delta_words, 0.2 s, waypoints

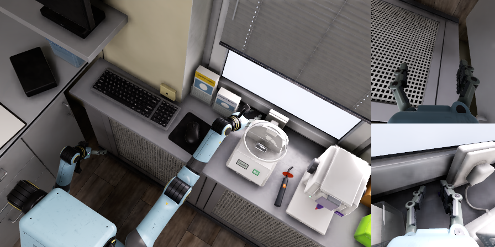R 418 1460 758, 76 43 49, 58 -10 -81, 35. L -345 1752 692, 29 82 48, -94 15 32, 104. Camera 2329, 6 90 43, 100 -7 0

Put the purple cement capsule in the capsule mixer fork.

R right 8 down 2 away 6 tipnear 1 ccw 1 tipright 4 L right 0 tipaway 1 tipright 1
